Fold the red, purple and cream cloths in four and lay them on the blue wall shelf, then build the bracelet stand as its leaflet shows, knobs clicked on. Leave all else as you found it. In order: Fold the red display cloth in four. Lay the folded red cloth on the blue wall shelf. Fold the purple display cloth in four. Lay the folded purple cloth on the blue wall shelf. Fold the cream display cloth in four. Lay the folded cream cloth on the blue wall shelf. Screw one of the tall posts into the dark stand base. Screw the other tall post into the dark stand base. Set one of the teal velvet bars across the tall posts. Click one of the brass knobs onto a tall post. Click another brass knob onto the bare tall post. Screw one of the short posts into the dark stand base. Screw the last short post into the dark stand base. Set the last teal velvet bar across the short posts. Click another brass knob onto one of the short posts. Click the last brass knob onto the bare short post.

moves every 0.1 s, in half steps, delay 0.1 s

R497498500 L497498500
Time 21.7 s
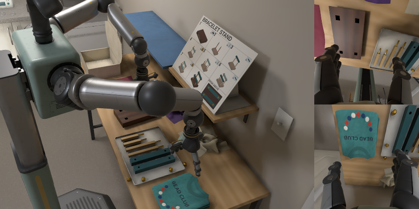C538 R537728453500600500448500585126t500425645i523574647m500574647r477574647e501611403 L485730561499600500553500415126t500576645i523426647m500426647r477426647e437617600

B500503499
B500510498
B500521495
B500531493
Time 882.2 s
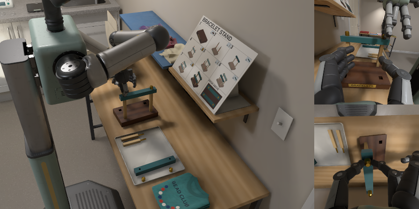C538 R459723565503600505457496590013t500487645i523602630m500517646r477600632e501620511 L462735603546500411411500454059t500539645i523462647m500462647r477463647e373674644

hold
hold
hold
R498498496
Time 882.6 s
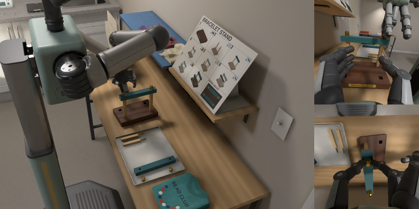C538 R459723565503600505457496590013t500487645i523602630m500517646r477600632e501620511 L462735603546500411411500454059t500539645i523462647m500462647r477463647e373674644

R498496496
R499494499
R499494499
hold
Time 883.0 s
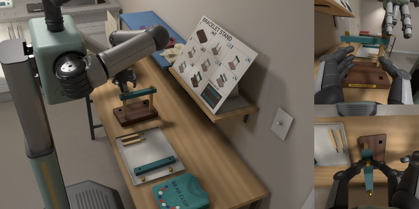C538 R459723565503600505457496590013t500487645i523602630m500517646r477600632e501619511 L462735603546500411411500454059t500539645i523462647m500462647r477463647e373674644

hold
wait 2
R500502497
R500504497
hold
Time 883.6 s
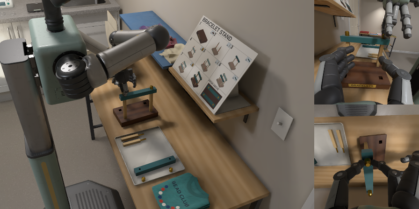C538 R460723565503600505457496590013t500487645i523602630m500517646r477600632e501619511 L462735603546500411411500454059t500539645i523462647m500462647r477462647e373674644

R497500497
hold
hold
R500500497
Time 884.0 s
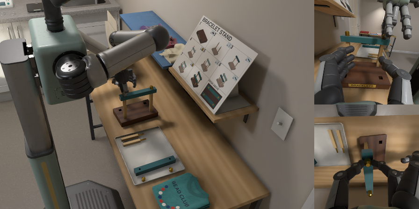C538 R459723565503600505457496590013t500487645i523602630m500517646r477600632e501620511 L462735603546500411411500454059t500539645i523462647m500462647r477463647e373674644

hold
Rt500492500m500505500
Rt500495498m500504499
Rt500495498m500504499
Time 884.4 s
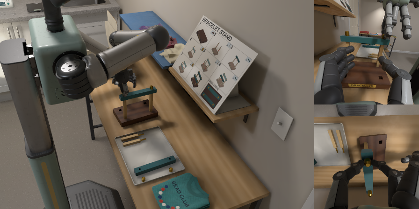C538 R459723565503600505457496590017t500484645i523602630m500519645r477600632e501620511 L462735603546500411411500454059t500539645i523462647m500462647r477462647e373674644

Rt500493499m500506500
Rt500491501m500504501
hold
Rm500501501
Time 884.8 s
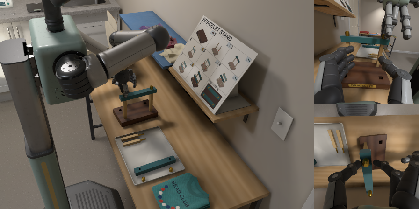C538 R460724565503600505457496590030t500477644i523602630m500524645r477600632e501620511 L462735603546500411411500454059t500539645i523462647m500462647r477462647e373674644

Rt500498501m500500501
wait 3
R498496496
R498492496
R498486496e493484502
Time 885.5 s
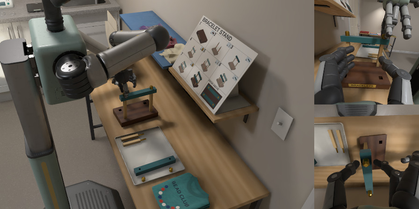C538 R459723564503600505457496590033t500473645i523602630m500525647r477600632e501620511 L462735603546500411411500454059t500539645i523462647m500462647r477462647e373674644

R498482496e494482500
R498476496e496484499
R498472496e498486496
R500474494
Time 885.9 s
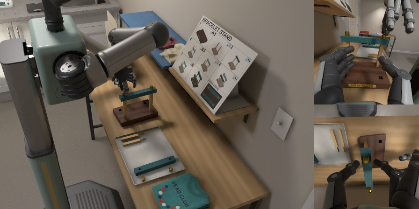C538 R459719564503600505457496590033t500473645i523602630m500525647r477600632e501616510 L462735603546500411411500454059t500539645i523462647m500462647r477463647e373674644

R501478496
R500486497
R497490497
hold
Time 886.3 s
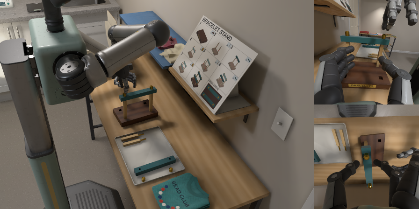C538 R460715564503600506457496590033t500473645i523602630m500525647r477600632e501614509 L462735603546500411411500454059t500539645i523462647m500462647r477462647e373674644

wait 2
Rt500498501i500498501m500502501r500502498
Rt500486504i500492506m500514504r500495504
Rt500472504i500483512m500527503r500485510
Rt500461501i500477514m500541500r500483511
